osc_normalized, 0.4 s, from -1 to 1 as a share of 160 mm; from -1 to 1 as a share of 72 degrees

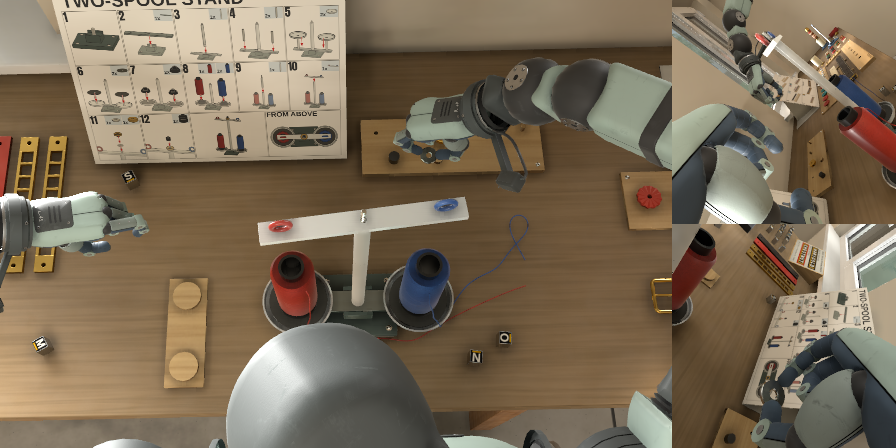R 497 -89 1045, 1 0 -100, 27 96 0, 8, tips 14 23 91, 15 52 92, 6 37 59, -8 34 52. L 382 280 1072, 9 -41 -91, -19 89 -42, 23, tips 14 -14 91, 14 -64 91, 5 -36 62, -8 -34 55. Base. Camera 77 30 1935, 35 0 -94, -3 -100 -1

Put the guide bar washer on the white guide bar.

[-0.227, 0.217, 0.477, 0.005, 0.001, 0.111, 0.86, 0.000, 0.000, 0.000, 0.000, 0.000, 0.000, 0.000, 0.000, 0.000, 0.000, 0.000, 0.000, 0.000, 0.000, 0.000, 0.000, 0.000, 0.000, 0.42, 0.000, 0.000, 0.000, 0.000, 0.000, 0.000, 0.000, 0.000, 0.000, 0.000, 0.000, 0.000, 0.000, 0.000, 0.000]
